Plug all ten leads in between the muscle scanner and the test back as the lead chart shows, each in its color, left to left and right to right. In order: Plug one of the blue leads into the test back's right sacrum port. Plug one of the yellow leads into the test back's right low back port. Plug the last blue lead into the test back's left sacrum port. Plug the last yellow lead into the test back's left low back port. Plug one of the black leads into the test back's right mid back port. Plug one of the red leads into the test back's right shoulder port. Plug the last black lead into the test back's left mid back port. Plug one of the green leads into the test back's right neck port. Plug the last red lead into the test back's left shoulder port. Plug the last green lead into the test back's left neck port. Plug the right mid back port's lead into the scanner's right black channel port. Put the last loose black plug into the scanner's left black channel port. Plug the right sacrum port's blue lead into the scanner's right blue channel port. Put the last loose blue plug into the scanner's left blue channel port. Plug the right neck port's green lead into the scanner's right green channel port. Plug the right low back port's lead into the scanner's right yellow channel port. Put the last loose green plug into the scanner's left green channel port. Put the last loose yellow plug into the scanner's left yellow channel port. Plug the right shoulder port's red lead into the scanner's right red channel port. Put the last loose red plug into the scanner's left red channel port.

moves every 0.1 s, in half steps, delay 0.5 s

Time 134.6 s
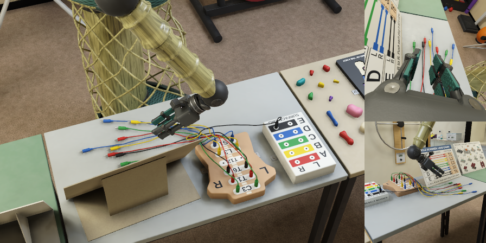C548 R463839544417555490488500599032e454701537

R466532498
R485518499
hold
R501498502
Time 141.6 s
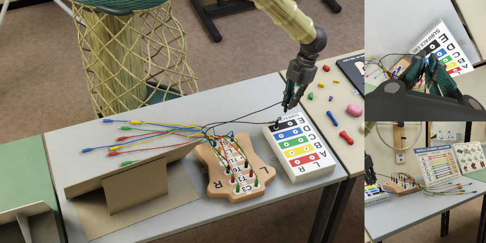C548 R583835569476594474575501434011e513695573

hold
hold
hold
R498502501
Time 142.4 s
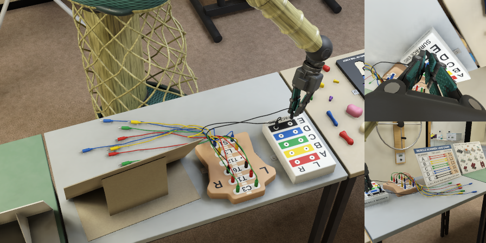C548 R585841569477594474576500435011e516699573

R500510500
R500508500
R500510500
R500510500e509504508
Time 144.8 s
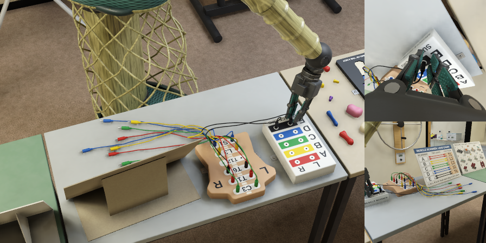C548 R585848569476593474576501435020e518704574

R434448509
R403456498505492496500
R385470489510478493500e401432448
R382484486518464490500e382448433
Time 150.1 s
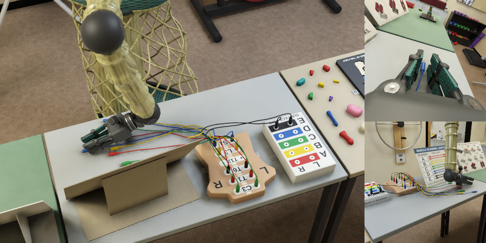C548 R406859546411535470468500595020e438724530

hold
hold
hold
hold
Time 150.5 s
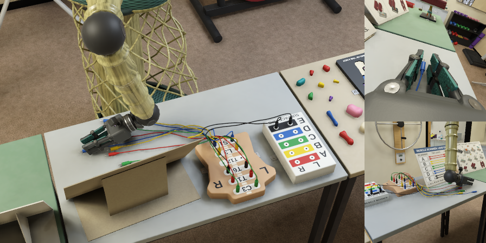C548 R406859546411535470468500595020e438724530

R500500500500500500480
hold
hold
hold
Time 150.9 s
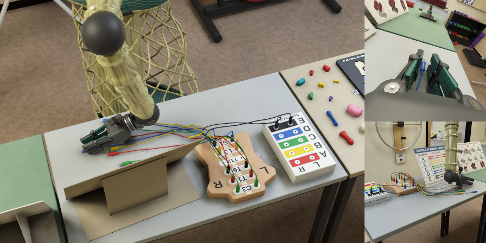C548 R406859546411535470468500595020e438724530

R501492502
R504472501
R515448501500494500500
R537430503501482497500e514434512
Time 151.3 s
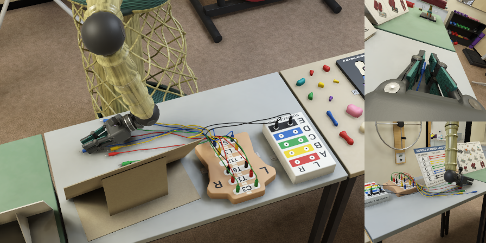C548 R406859546411535470468500595011e438724530

R561424506504470492500e520422517
R585428508509464482500e514410523
R602440511515462474500e504404526
R612454514520464470500e490414526
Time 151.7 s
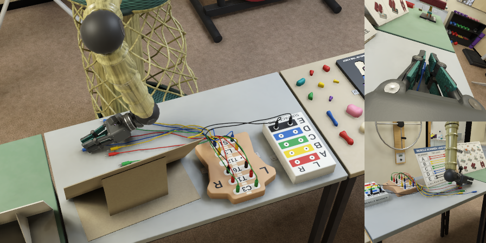C548 R407855546412535469467500594011e438718531

R610464515522468472500e492420528
R597476513522474476500e543416541
R586482512519478479500e596408557
R584484513519482481500e614408573
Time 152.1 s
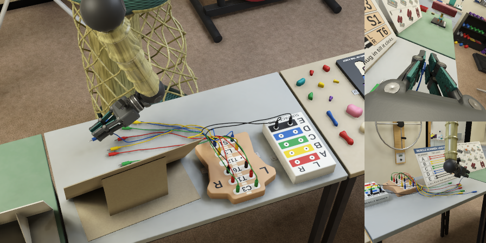C548 R422840547425547453446500584011e440699536

R582486513520486483500e615412583
R578488513520490483500e614420592
R577488511522492482500e607428598
R579490510522494482500e607440604
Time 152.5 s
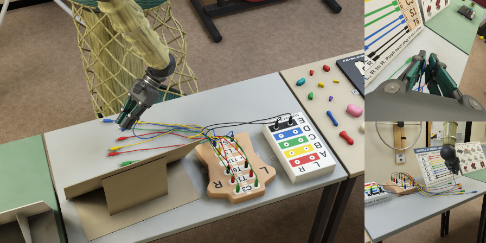C548 R444833550448567447429500570011e450681545

R578490513520494485500e610454612
R575490511518496486500e609466616
R568492508517498486500e601482612
R559494508517500488500e598496607
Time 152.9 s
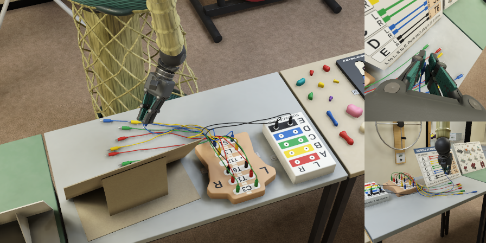C548 R461831553463580453422500563011e475664564

R554496506515502489500e598510609
R554494506513502489500
R568494508517504486500e593534613
R589494509522510482500e561528579
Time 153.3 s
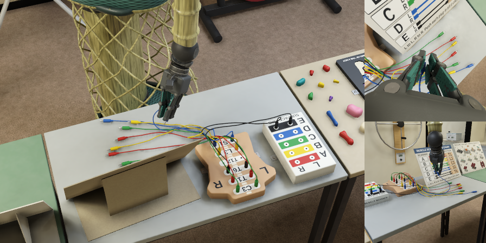C548 R478829555474590464420500560011e499656589

R606494508527514479500e511502520
R614496503527518474500e476486472
R619496497529524472500
R622498492528528470500
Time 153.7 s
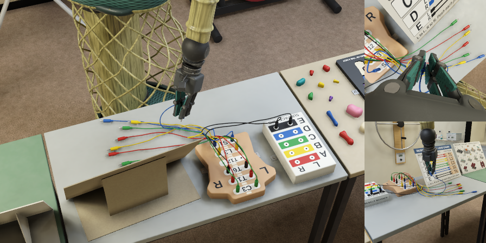C548 R491828557481595475421500561011e521661614

R624500487525532467500e466504427
R622504475522536465500e460510416
R620510468521538466500e461520412
R617518464514540472500e479532429
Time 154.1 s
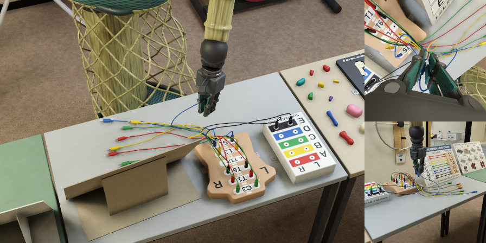C548 R514827558496600495429500570011e522662615

R609528467507536481500e502542453
R590540479503520489500e521550472
R564548490e525554481
R534548493e515544481
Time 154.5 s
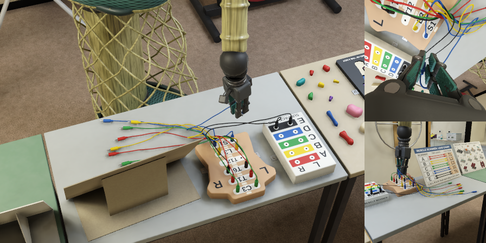C548 R541828554519597512449500586011e517665601

R513540496
R503520497497502499500
hold
hold
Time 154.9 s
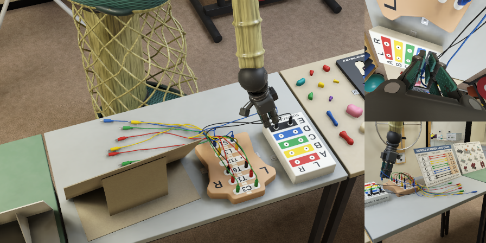C548 R563835549532594513466499594011e522676596

hold
hold
R501504502502500499500
R499506504
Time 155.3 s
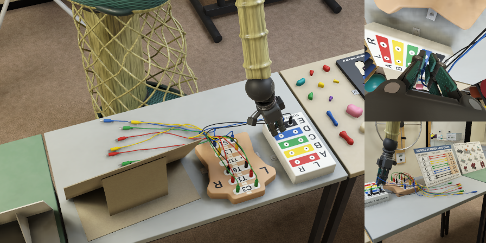C548 R566842548533594512467500594011e522681593

R499508504
R499510503
R501510502
R501510502
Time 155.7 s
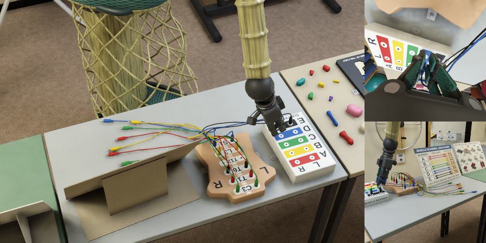C548 R566842548533594511467500594011e522681593

R501510502
R498510501
R498512501
R499516503
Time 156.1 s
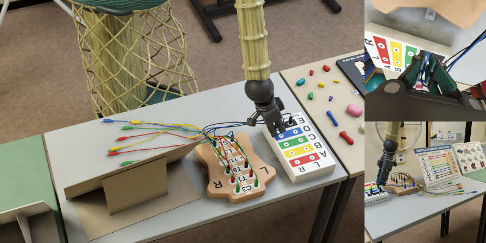C548 R566844549533594512467500594011e522682591

R499518503
R499514503
R499516503e514518506
R499518503e516516510
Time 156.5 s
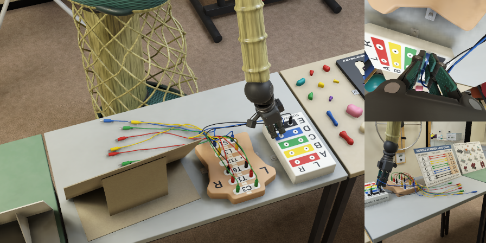C548 R566845549534593512467500594011e521683589

R499518503501500504500e512516505
Re509512503
R501500502501500502500
hold
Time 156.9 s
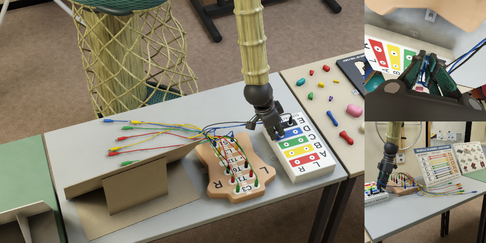C548 R566848549534593512467500594011e522685589

hold
hold
hold
hold
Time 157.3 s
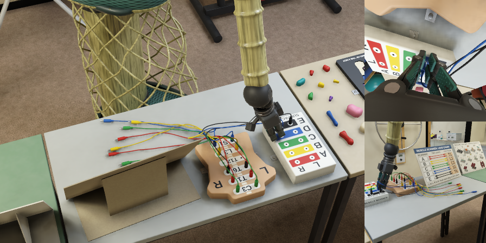C548 R566849548534593512468500595011e522686588

R499500503501498502514
R499500503501498502509
hold
hold
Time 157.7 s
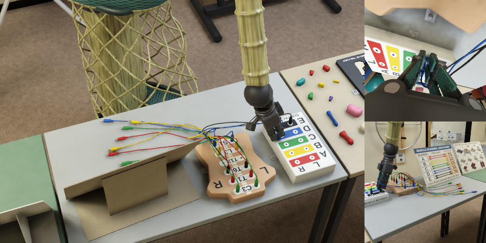C548 R566849548534593512468499595011e523686589

R492490501
R479472499
R457454497e473454502
R434444503e463440502
R413444511497502509500e471436520
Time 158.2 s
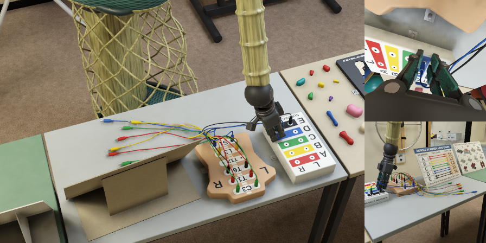C548 R566849549533594513467499594020e523686590

R395452515492506521500e502442558
R387466522490508533500e540466598
R383478527488508542500e571494628
R379488529486508549500e588524642
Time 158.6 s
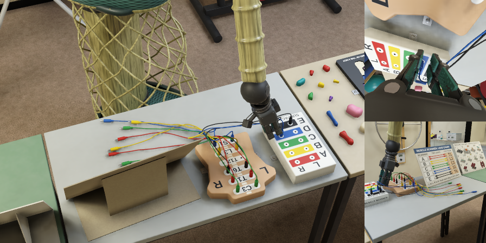C548 R559842548533594512467499594020e517676590

R379494529487510550500e584542629
R377502529487510550500e562544595
R377506529489510550500e547546569
R377510529489510550512e548558558
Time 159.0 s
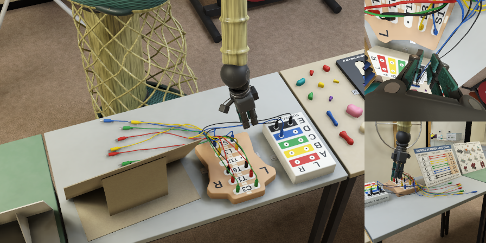C548 R536832552517598506471500596020e523668607

R380514530489510552500e551570553
R382516532489510552500e550584543
R380518530491510551500e548594533
R380522530493510551500e544602519
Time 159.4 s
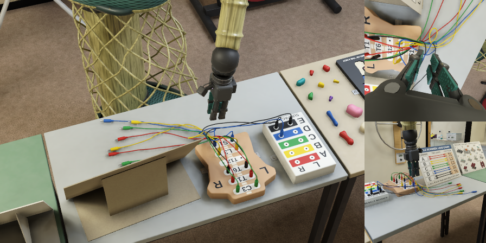C548 R509831558481598496478500598020e535675627

R381524530493508551500e538608509
R383526529494508552500e531614492
R383530529496510552500e523620474
R385536529496508547500e512624458
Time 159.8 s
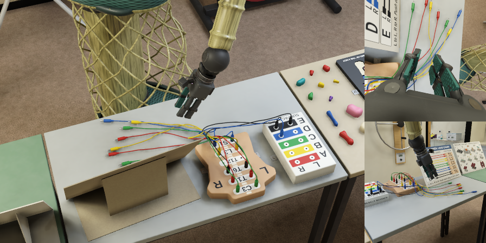C548 R483834565447585492486500599032e545690634

R387542526497506543500e501614439
R397544525498506532500e489600426
R414546519499502515500e490584442
R433544515499500504500
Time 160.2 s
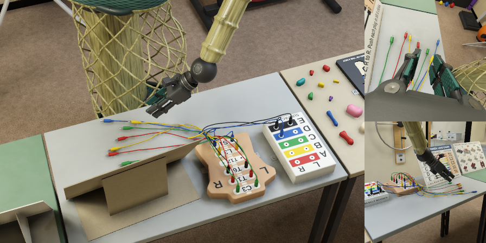C548 R456839572420559494493500600032e551713631

R455536510
R475524506
R490510501
hold
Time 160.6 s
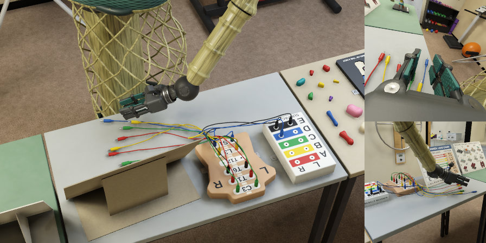C548 R433848577407536498498500600032e549734618

hold
hold
R501502502500502500488
R498504507500504500500
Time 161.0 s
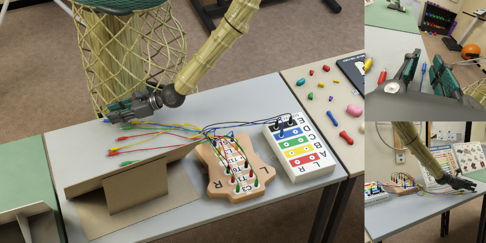C548 R424855579406535498498500600032e548743615

R497506509500506500500
R496506506
R494506502
R494508502
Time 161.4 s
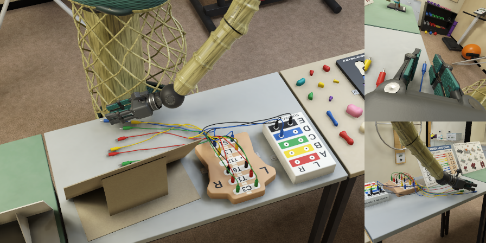C548 R424855579406535498498500600032e548742615

R494508502
R494508502
R494508502
R494508502
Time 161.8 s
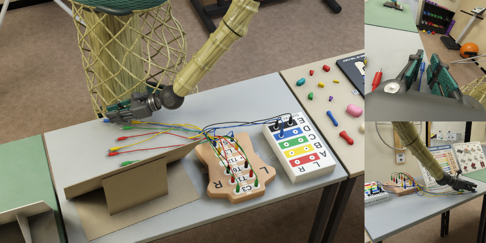C548 R424856580406535501501500600020e547743613

R494508502
R494508502
R494506500
R500500500
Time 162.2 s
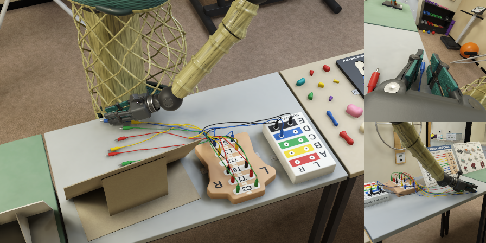C548 R422858580406535501501500600020e547746612

hold
hold
hold
hold
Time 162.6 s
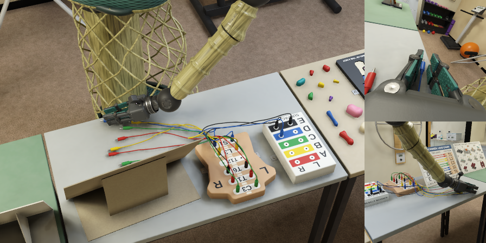C548 R421860580406535501501500600020e547747611

hold
R500500500500500500480
hold
hold
hold
